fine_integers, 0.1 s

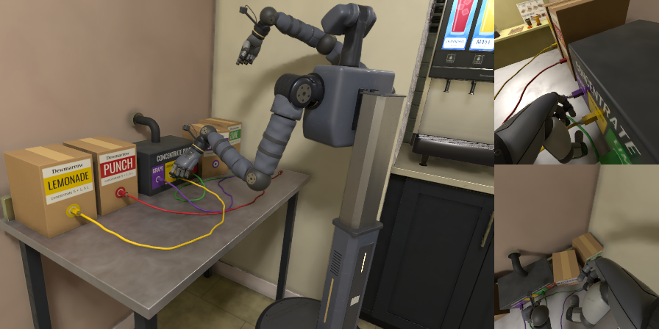R 455 228 543, -8 54 -84, 89 -34 -30, 16, tips 16 25 106, 17 68 108, 6 43 74, -10 40 66, -22 39 60. L 434 494 69, 40 6 -92, 46 -88 14, 16, tips 17 -25 107, 17 -69 108, 6 -44 74, -10 -40 66, -22 -40 59. Base. Camera -729 903 523, 80 -52 -30, -52 -85 8
45512,22841,54301,-21938,-13906,-3139,1551,1635,2543,10587,1706,6839,10765,647,4349,7407,-1022,4018,6582,-2168,3940,5955,43351,49383,6904,29400,7582,6340,1601,1710,-2515,10679,1701,-6874,10769,624,-4357,7397,-982,-4041,6583,-2183,-3953,5894,0,0,0

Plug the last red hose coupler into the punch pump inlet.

45527,22831,54293,-21938,-13904,-3140,1523,1608,2533,10590,1699,6884,10732,648,4352,7420,-1027,4010,6571,-2115,3944,5936,42597,46344,8067,29648,5615,6305,1558,1723,-2522,10679,1654,-6870,10744,625,-4356,7332,-983,-4042,6612,-2171,-3955,5913,5,0,-2
